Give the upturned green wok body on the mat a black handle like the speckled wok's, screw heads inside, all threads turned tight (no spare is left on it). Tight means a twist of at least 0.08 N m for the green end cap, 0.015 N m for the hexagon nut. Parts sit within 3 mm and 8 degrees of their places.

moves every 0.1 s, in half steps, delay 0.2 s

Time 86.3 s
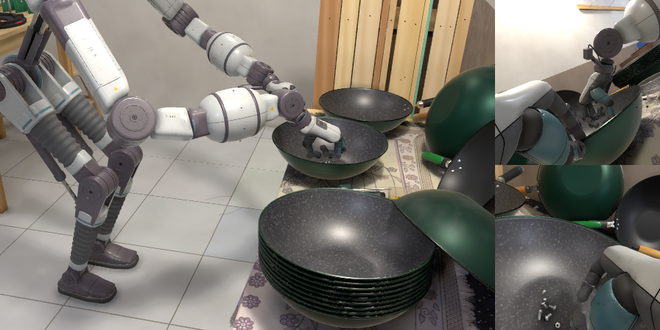C528 R563687620510596525598495479007t524539633i526577635m509554592e427636564 L543674668537574444459567562000t522445651i530427654m506426653e437616788

R484504503505538497500
R484504503505538497500
R485504505505536497500
R484504503504536497500e485514529
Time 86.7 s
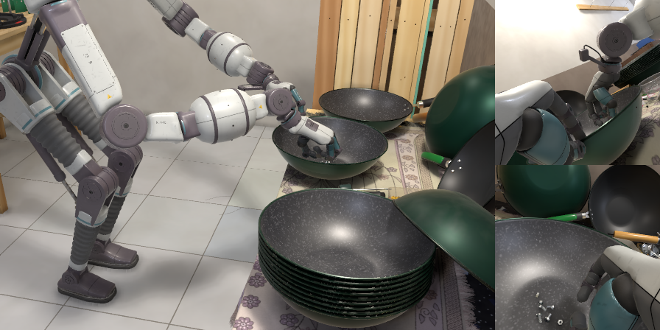C528 R560688620519595526588495453007t524539633i526577635m509554592e420643574 L543674668537574444459567562000t522445651i530428654m506427653e437616788

R482504504504538497500e495506515
R484504501505538497500e493508526
R485506505506536499500
R485504505506536499500
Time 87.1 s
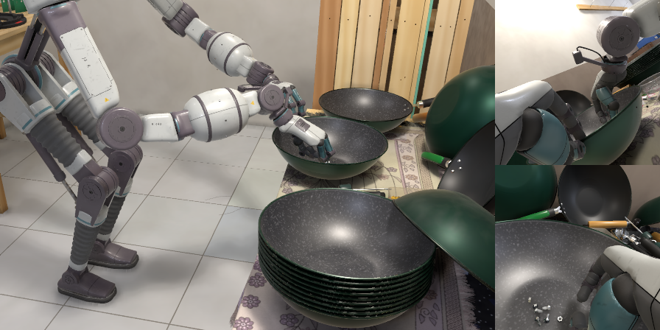C528 R557688620529593523571495430007t524539633i526578635m509554592e416646580 L543674668537574444459567562000t522445651i530428654m506427653e437616788

R485506505505536497500e501504526
R485504505505536497500e509500516
R486504501506536499500e507504533
R485506505506536499500e500506549
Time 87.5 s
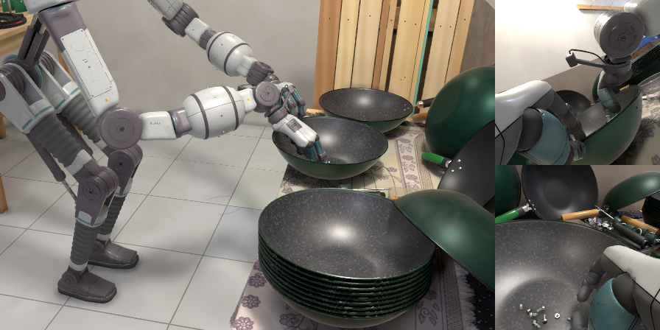C528 R554689621538591518547498412007t524539633i526578635m509554592e416648587 L543674668537574444459567562000t522445651i530428654m506427654e437616788

R487510507506534499500e500504551
R489518504504530499500e501504545
R492516502502518500500
R498504502500506500500
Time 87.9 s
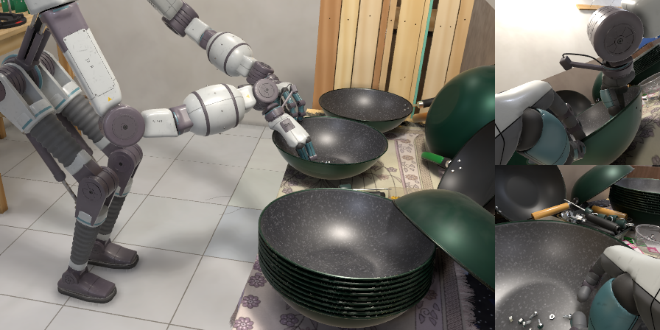C528 R551691621542590513526502403007t524539633i526578635m509554592e415649597 L543674668537574444459567562000t522445651i530428654m506427654e437616788

hold
hold
R507508503500496500500
R515516503500490500500
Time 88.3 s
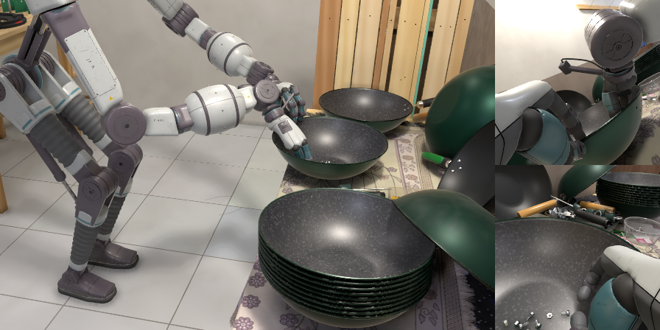C528 R551692621543590511520502402007t524539633i526578635m509554592e416649598 L543674668537574444459567562000t522445651i530428654m506427654e437616788

R517518503500488500500
R517514503500490500500
R509510502500494500500
hold
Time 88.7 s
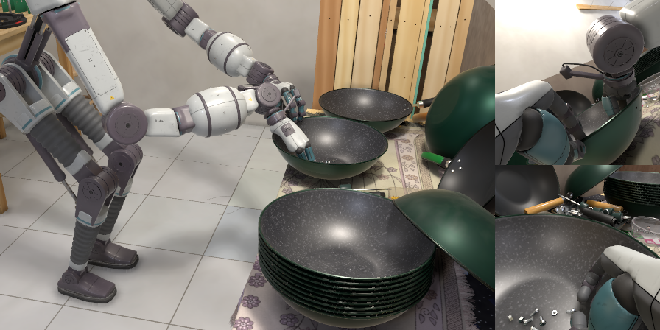C528 R554695622542590514527502404007t524539633i526578635m509554592e417648597 L543674668537574444459567562000t522445651i530428654m506427654e437616788

R500500500
hold
hold
hold
R500502500
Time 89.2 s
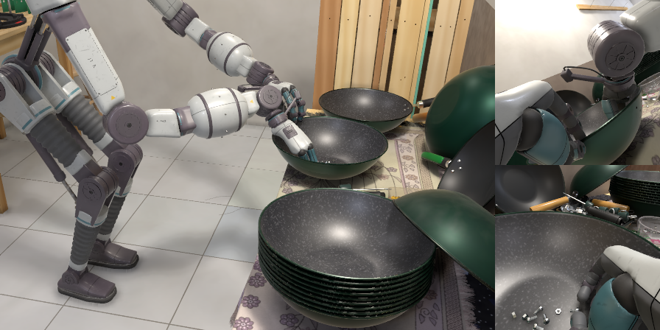C528 R554696622542590514528502404007t524539633i526578635m509554592e417648597 L543674668537574444459567562000t522445651i530428654m506427654e437616788

hold
R500504500
hold
R500502500 Lt502484493i499515494m501507497
R500502500
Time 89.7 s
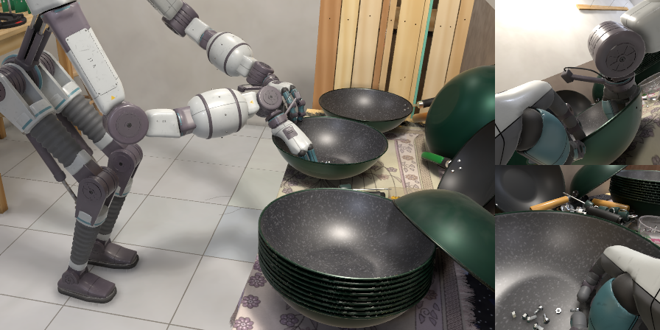C528 R554696622542590514528502404007t524539633i526578635m509554592e417648597 L543674668537574444459567562000t522445651i530428654m506427654e437616788

hold
R500502500
R500504500
hold
R500502500
